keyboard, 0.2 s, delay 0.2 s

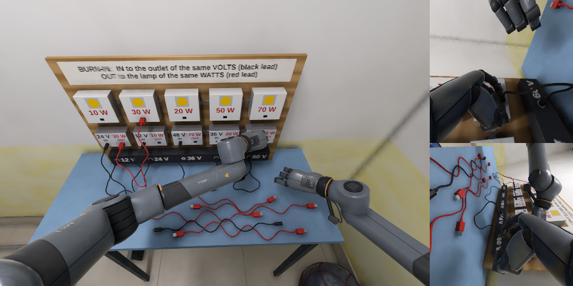R 272 606 402, -3 71 71, -97 -20 16, 16, tips 17 24 107, 26 69 109, 6 44 75, -13 41 67. L 155 547 536, 1 67 74, -97 20 -16, 4, tips 18 -30 107, 25 -57 109, 6 -45 64, -14 -43 57. Base. Camera 725, 0 72 70, 100 0 0

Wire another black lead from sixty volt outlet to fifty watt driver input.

L> d1 r6 s13 z14 thumb 0 6 -1 index 1 -10 0 middle 0 0 6 ring 0 1 5
